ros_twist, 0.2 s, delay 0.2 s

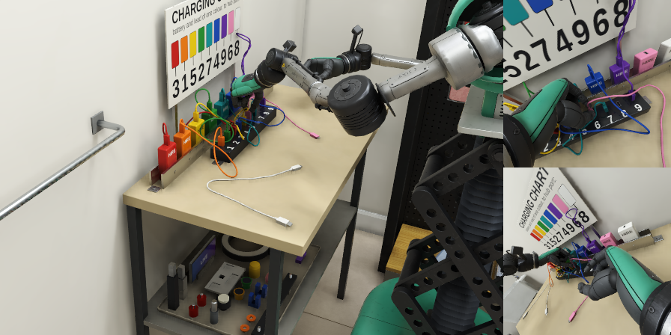R 504 -169 111, 0 98 -21, 100 0 0, 14, tips 15 26 124, 15 67 125, 7 43 74, -10 40 66, -21 39 59. L 615 14 71, 5 -29 -95, -100 0 -5, 0, tips 16 -36 124, 16 -57 124, 7 -44 72, -10 -40 64, -21 -40 58. Base. Camera 28 1398 744, 33 -80 -50, -92 -40 4

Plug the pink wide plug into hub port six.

right_twist: {linear: {x: 0.000, y: 0.000, z: 0.000}, angular: {x: 0.00, y: 0.00, z: 0.00}}
right_gripper: {position: 0.014}
right_thumb: {thumb_x: 0.000, thumb_y: 0.000, thumb_z: 0.000}
right_index: {index_x: 0.000, index_y: 0.000, index_z: 0.000}
right_middle: {middle_x: 0.000, middle_y: 0.000, middle_z: 0.000}
right_ring: {ring_x: 0.000, ring_y: 0.000, ring_z: 0.000}
right_little: {little_x: 0.000, little_y: 0.000, little_z: 0.000}
left_twist: {linear: {x: -0.002, y: 0.009, z: -0.031}, angular: {x: 0.00, y: 0.00, z: 0.00}}
left_gripper: {position: 0.000}
left_thumb: {thumb_x: 0.000, thumb_y: 0.000, thumb_z: 0.000}
left_index: {index_x: 0.000, index_y: 0.000, index_z: 0.000}
left_middle: {middle_x: 0.000, middle_y: 0.000, middle_z: 0.000}
left_ring: {ring_x: 0.000, ring_y: 0.000, ring_z: 0.000}
left_little: {little_x: 0.000, little_y: 0.000, little_z: 0.000}
cmd_vel: {linear: {x: 0.000, y: 0.000}, angular: {z: 0.00}}
